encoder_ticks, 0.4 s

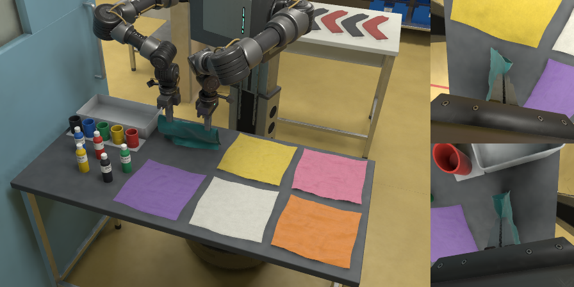R joints 86 10 -115 119 -69 -15 91, 370 -94 122, 0 0 -100, -96 -28 0, 2. L joints 87 1 -117 123 -68 -17 137, 323 61 121, 0 0 -100, 96 29 0, 2. Torso joints 865. Base. Camera 1478 931 1142, -64 -47 -61, -59 80 1
3030,2161,741,3404,1263,1875,3082,2,3036,2056,713,3452,1269,1850,3606,2,865,0,0,2048

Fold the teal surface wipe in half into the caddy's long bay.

3008,2157,737,3321,1283,1881,3006,0,3015,2090,701,3392,1291,1846,3514,0,865,0,0,2048
